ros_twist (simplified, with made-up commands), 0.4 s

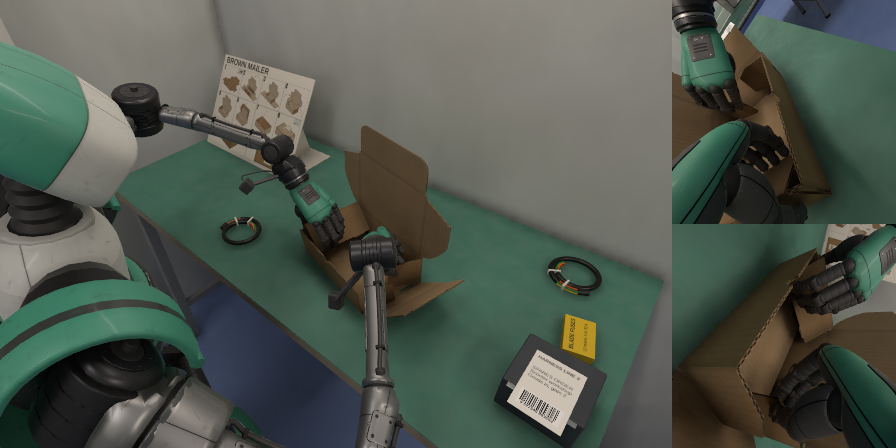R 561 -96 59, 61 -12 -79, 10 99 -7, 0, tips 17 38 124, 21 54 125, 4 50 124, -10 37 115, -28 50 109. L 501 91 50, 17 6 -98, -7 100 5, 54, tips 15 -13 124, 22 -84 125, 4 -81 125, -13 -80 122, -27 -83 109. Base. Camera 150 -533 668, 42 65 -63, 82 -57 -5

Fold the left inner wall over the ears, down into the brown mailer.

right_twist: {linear: {x: 0.002, y: -0.005, z: 0.021}, angular: {x: 0.00, y: -0.02, z: 0.00}}
right_gripper: {position: 0.000}
right_thumb: {thumb_x: 0.000, thumb_y: -0.008, thumb_z: 0.004}
right_index: {index_x: 0.001, index_y: 0.003, index_z: 0.001}
right_middle: {middle_x: 0.000, middle_y: 0.000, middle_z: 0.000}
right_ring: {ring_x: 0.000, ring_y: 0.000, ring_z: 0.000}
right_little: {little_x: 0.000, little_y: 0.000, little_z: 0.000}
left_twist: {linear: {x: 0.009, y: 0.011, z: 0.010}, angular: {x: -0.22, y: 0.24, z: -0.25}}
left_gripper: {position: 0.050}
left_thumb: {thumb_x: 0.000, thumb_y: -0.010, thumb_z: 0.000}
left_index: {index_x: -0.001, index_y: 0.003, index_z: 0.000}
left_middle: {middle_x: -0.001, middle_y: -0.004, middle_z: 0.000}
left_ring: {ring_x: 0.000, ring_y: 0.009, ring_z: 0.000}
left_little: {little_x: 0.000, little_y: 0.009, little_z: 0.000}
cmd_vel: {linear: {x: 0.000, y: 0.000}, angular: {z: 0.000}}
